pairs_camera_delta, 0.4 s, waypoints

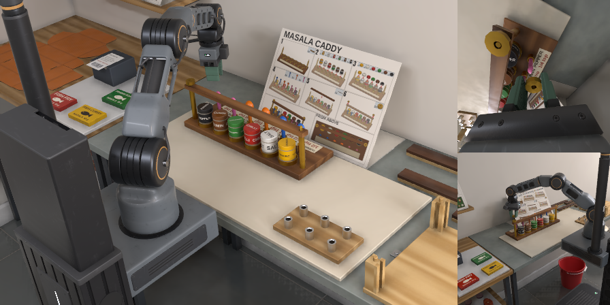R -43 -237 2051, 9 83 55, 23 -56 80, 27. Base. Camera 1096, -9 -83 -55

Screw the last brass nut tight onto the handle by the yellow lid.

position x=+81 y=+33 z=-114 rotation rx=-1.0 ry=-8.9 rz=-6.2 grip=-27 | base forward=+0 left=+0 turn_left=+0.0
